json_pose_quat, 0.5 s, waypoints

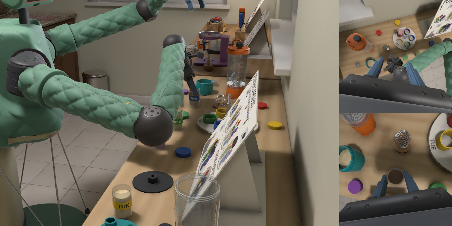R 711 -160 64, 40 0 -92, -1 -100 0, 43. L 712 -170 404, 25 -33 -91, -80 -61 0, 61. Camera 306 -1674 575, 18 91 -36, 98 -20 0
{"right": {"position": [0.711, -0.160, 0.064], "rotation": [0.000, 0.979, -0.003, 0.205], "gripper": 0.043}, "left": {"position": [0.712, -0.170, 0.404], "rotation": [0.094, 0.876, -0.434, 0.188], "gripper": 0.061}}

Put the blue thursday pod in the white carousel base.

{"right": {"position": [0.713, -0.171, 0.077], "rotation": [-0.001, 0.980, -0.004, 0.200], "gripper": 0.033}, "left": {"position": [0.712, -0.171, 0.404]}}
